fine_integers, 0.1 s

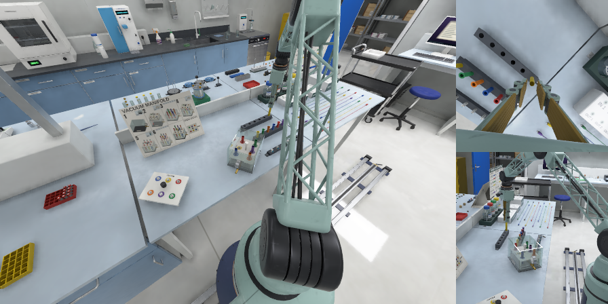R 730 -647 139, 0 0 -100, 56 -83 0, 30. Base. Head -33 48. Camera 47 167 727, 57 -36 -74, -54 -84 0
72985,-64687,13933,30034,9176,6,2960,0,0,0,-5676,8350

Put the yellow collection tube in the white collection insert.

72985,-64688,13533,30034,9174,8,2959,0,-5,0,-5674,8351
